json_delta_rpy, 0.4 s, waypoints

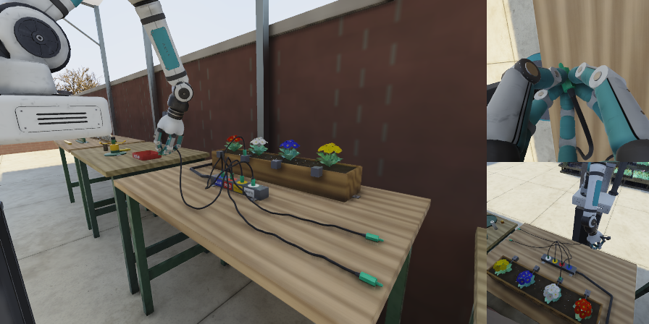R 426 233 967, -20 40 -90, 42 -79 -44, 13, tips 0 -15 144, 14 -4 148, 9 12 145, -8 11 145, -12 -3 147. Base. Camera 27 -643 1119, 68 70 -22, 72 -70 -3

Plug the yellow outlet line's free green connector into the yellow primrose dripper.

{"arm": {"position": {"x": 30.5, "y": -148.5, "z": 22.5}, "rotation": {"roll": -12.8, "pitch": -6.2, "yaw": 8.3}, "grip": 0.00, "thumb": {"thumb_x": 0.0, "thumb_y": 9.0, "thumb_z": -5.0}, "index": {"index_x": -27.0, "index_y": 8.9, "index_z": -19.9}, "middle": {"middle_x": -15.0, "middle_y": -15.0, "middle_z": -13.0}, "ring": {"ring_x": 13.9, "ring_y": -16.2, "ring_z": -13.2}, "little": {"little_x": 26.0, "little_y": 9.0, "little_z": -19.0}}}
